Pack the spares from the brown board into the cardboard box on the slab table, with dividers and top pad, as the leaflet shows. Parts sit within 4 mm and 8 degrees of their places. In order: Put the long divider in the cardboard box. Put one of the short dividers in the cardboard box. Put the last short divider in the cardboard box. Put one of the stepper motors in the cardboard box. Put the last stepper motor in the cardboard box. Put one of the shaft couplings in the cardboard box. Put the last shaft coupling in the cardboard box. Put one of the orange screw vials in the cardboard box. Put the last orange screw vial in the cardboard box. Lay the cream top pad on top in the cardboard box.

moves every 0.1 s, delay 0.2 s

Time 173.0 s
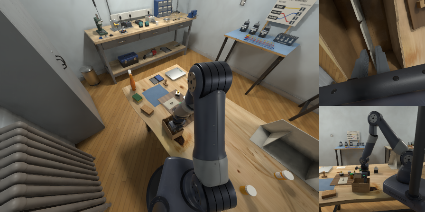C553 R532687336500600499588501548016e537550310

R511458512504499500500
R522472525508498500500
R530489537511497499500
R535499542509496499500
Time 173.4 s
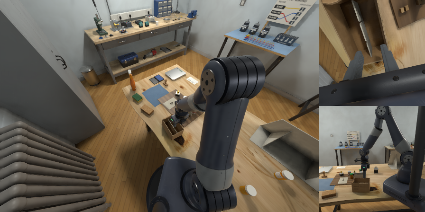C553 R535670340499600504587498549036e541539297

R536503541505496499500
R536505540501496499500
R536507539497496499500
R534507537494496499500
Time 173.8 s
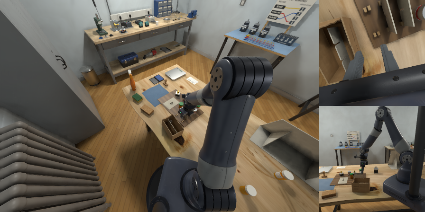C553 R550670358500599514584492553036e548541300

R532507534492497500500
R526506526492498500500
R519504518494498500500
R510501509497499499500
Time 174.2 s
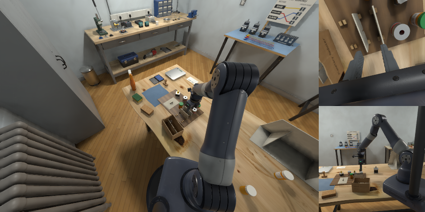C553 R564673373499600504581498558036e556551312

hold
hold
hold
hold
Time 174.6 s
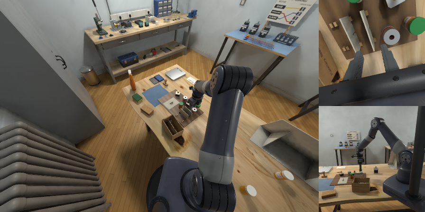C553 R567674377500600500581500559036e559556316

R499512499500499500488
R499524500
R500527500500499500500
R500523499
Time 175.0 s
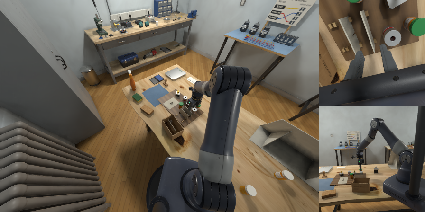C553 R567677377500600500580500560029e559557317

R500521498
R500519499
R500513500
R500508499
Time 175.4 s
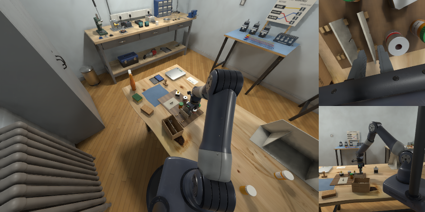C553 R567688377500600500580500560024e559564322

hold
hold
R501499499500500500476
hold
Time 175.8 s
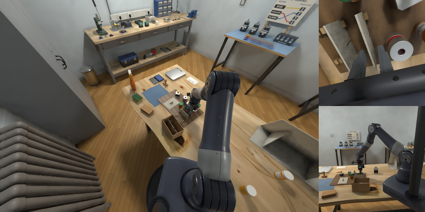C553 R567691377500600500580500560024e559567324

hold
hold
hold
hold
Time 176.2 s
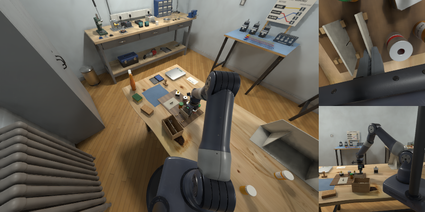C553 R567691377500600500580500560003e559567324

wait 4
R499499498
hold
hold
R500495499
R500490499
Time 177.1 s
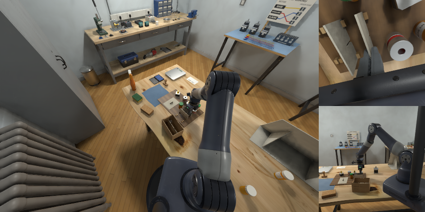C553 R567691377501600500580500560002e559567324

R500487499
R500484499
R500477499
R500467499
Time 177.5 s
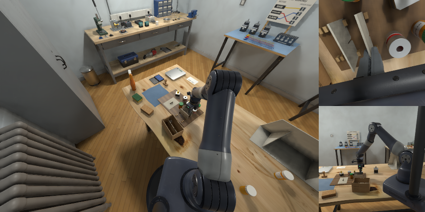C553 R567688377500600500580500560002e559564323

R499457496501498500500
R496453493502495500500
R490460487504491500500
R485471481506486499500
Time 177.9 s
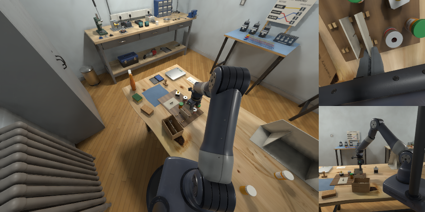C553 R566674377500600501579499561002e558556316

R483482478507483499500
R482488477507483499500
R482493477505483498500
R482497476503483498500
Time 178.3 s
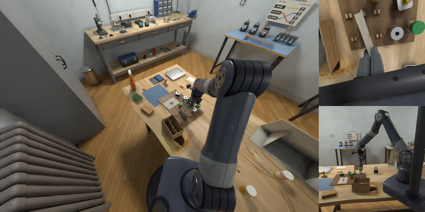C553 R561661370501600509566493575002e554544304

R481500475501482498500
R481501474500482498500
R481503474498482498500
R481506474497482498500
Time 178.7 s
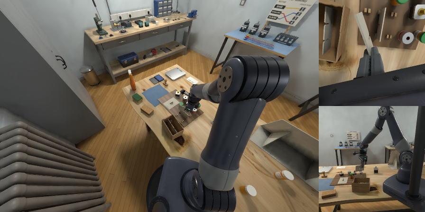C553 R553660360500599514544487589002e550538295

R482507474495482498500
R483508474494483499500
R483509475494484499500
R484509477494485500500
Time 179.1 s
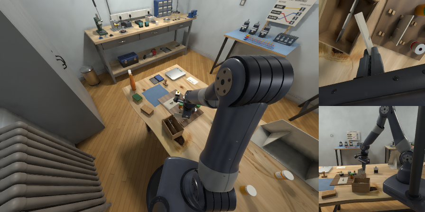C553 R544662349500599510518490598002e547536292

R487507481495488500500
R492505486496492500500
R496503492498495500500
hold
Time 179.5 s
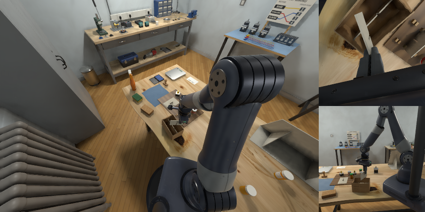C553 R538666339500600502496498600002e543536292

hold
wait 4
R500500500
hold
hold
